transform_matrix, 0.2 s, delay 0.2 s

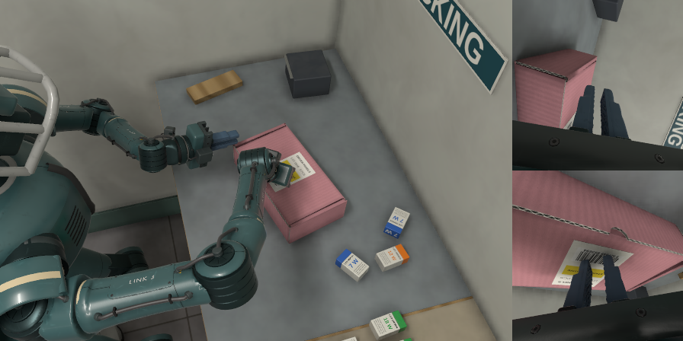R 578 12 837, 41 37 -83, -70 71 -2, 16. L 515 138 866, 97 10 -24, 24 2 97, 10. Base. Camera 257 -652 1821, 23 56 -80, 92 -39 -1
right matrix: -0.589 -0.699 0.405 0.578 -0.592 0.714 0.372 0.012 -0.550 -0.021 -0.835 0.837; gripper: 0.016
left matrix: -0.102 0.236 0.966 0.515 0.995 0.019 0.100 0.138 0.005 0.972 -0.237 0.866; gripper: 0.010
base: 0.000 0.000 0.000

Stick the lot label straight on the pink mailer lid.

right matrix: -0.596 -0.699 0.396 0.564 -0.597 0.715 0.365 -0.022 -0.538 -0.019 -0.843 0.880; gripper: 0.057
left matrix: -0.102 0.237 0.966 0.511 0.995 0.019 0.100 0.154 0.005 0.971 -0.238 0.897; gripper: 0.051
